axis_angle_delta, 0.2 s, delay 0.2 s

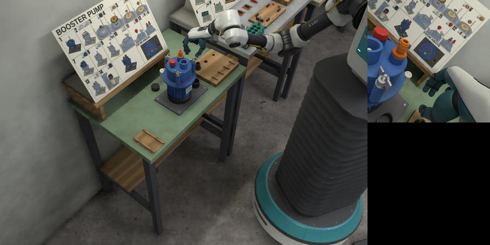R 509 -442 930, 17 -7 -98, 72 -67 17, 24, tips 15 27 124, 24 67 125, 6 66 125, -10 40 66, -21 39 60. Base. Camera 933 649 1898, -21 -60 -77, -94 33 0

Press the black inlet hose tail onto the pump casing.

position: -3.9 -3.1 -6.3; rotation: 0.39 0.92 -0.02 10.0; gripper: 2.5; thumb: 0.0 0.0 0.0; index: 0.0 0.0 0.0; middle: 0.0 0.1 0.0; ring: 0.0 0.0 0.0; little: 0.0 0.0 0.0
base: 0.0 0.0 0.0
